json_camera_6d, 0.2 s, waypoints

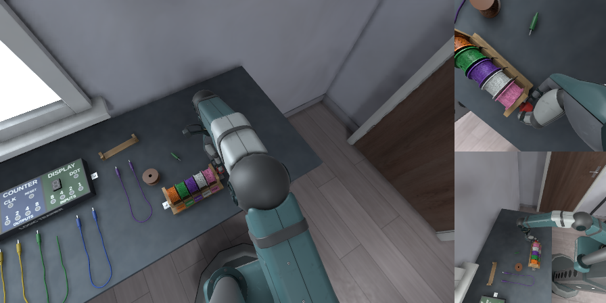R -27 58 736, 39 92 6, -26 5 96, 11, tips 18 28 124, 16 64 125, 7 44 63. Base. Head 72 63. Camera 735, 0 -45 -89
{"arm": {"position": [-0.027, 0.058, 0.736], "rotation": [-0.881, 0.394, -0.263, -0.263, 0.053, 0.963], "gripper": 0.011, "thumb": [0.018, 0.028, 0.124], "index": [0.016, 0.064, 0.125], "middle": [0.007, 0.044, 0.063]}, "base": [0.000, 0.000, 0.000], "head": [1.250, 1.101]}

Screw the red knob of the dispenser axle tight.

{"arm": {"position": [-0.026, 0.059, 0.736], "rotation": [-0.888, 0.376, -0.265, -0.213, 0.175, 0.961], "gripper": 0.000, "thumb": [0.018, 0.027, 0.124], "index": [0.016, 0.065, 0.125], "middle": [0.007, 0.045, 0.063]}, "base": [0.000, 0.000, -0.001], "head": [1.249, 1.101]}
